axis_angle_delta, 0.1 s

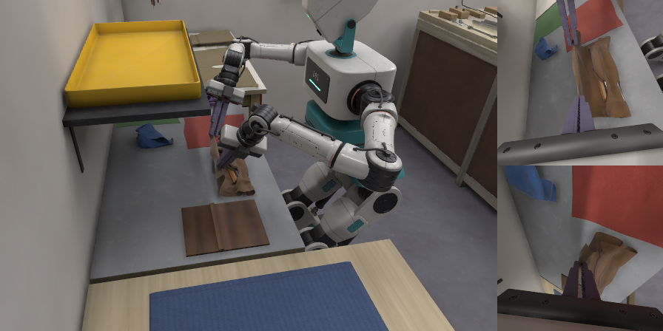R 503 13 100, 36 49 -79, -91 2 -40, 7. L 509 202 99, 34 -51 -79, -91 2 -41, 2. Base. Camera 657 1172 756, -19 -80 -56, -97 22 1

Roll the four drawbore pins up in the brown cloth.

right position: -1.5 0.0 0.5; rotation: -0.36 -0.93 0.03 0.2; gripper: 0.6
left position: -1.6 0.1 0.7; rotation: -0.42 0.86 -0.29 0.1; gripper: 0.5
base: 0.0 0.0 0.0
